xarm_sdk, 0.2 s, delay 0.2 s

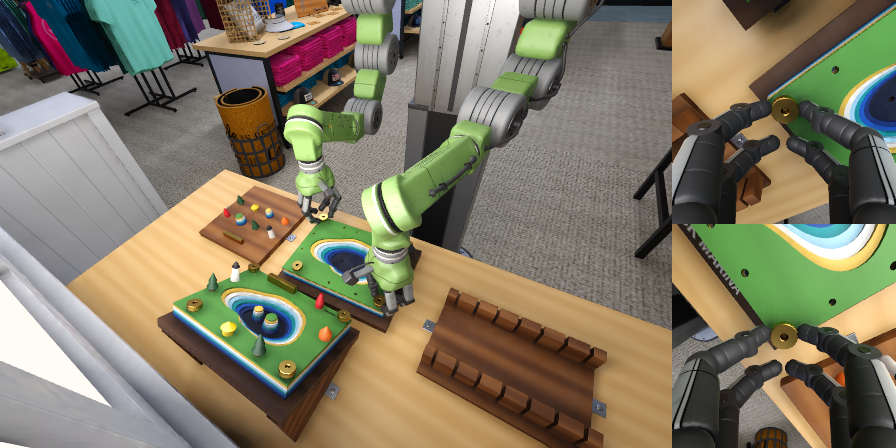R 429 -168 68, 0 0 -100, 89 -46 0, 22, tips 19 -19 147, 18 20 147, -18 8 143, -18 -10 144. L 571 101 68, 0 0 -100, -56 -83 1, 23, tips 19 20 147, 18 -19 147, -18 -11 144, -18 10 144. Base. Camera 873 235 622, -55 -44 -71, -54 83 -10
right.set_servo_cartesian([429.0, -167.7, 67.7, -179.9, -0.1, 62.5])
right.set_gripper_position(151)
right.move_thumb(18.6, -18.9, 146.6)
right.move_index(18.4, 19.6, 146.8)
right.move_middle(-18.4, 8.4, 143.5)
right.move_ring(-18.4, -9.8, 143.6)
left.set_servo_cartesian([571.1, 101.1, 67.6, 179.7, 0.0, -33.9])
left.set_gripper_position(153)
left.move_thumb(18.9, 19.8, 146.8)
left.move_index(18.4, -18.9, 146.8)
left.move_middle(-18.4, -11.2, 144.4)
left.move_ring(-18.4, 10.5, 144.4)
base.move(0.0, 0.0, 0.0)

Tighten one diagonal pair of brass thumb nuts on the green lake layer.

right.set_servo_cartesian([434.4, -170.5, 67.8, -179.8, -0.1, 81.7])
right.set_gripper_position(201)
right.move_thumb(18.6, -22.5, 146.7)
right.move_index(18.4, 23.0, 146.8)
right.move_middle(-18.4, 16.3, 144.5)
right.move_ring(-18.4, -16.8, 144.6)
left.set_servo_cartesian([569.2, 94.8, 67.6, 179.8, 0.0, -14.7])
left.set_gripper_position(196)
left.move_thumb(18.9, 22.2, 146.8)
left.move_index(18.4, -22.7, 146.8)
left.move_middle(-18.4, -17.9, 144.9)
left.move_ring(-18.4, 17.2, 145.0)
base.move(-0.1, -0.2, 0.0)
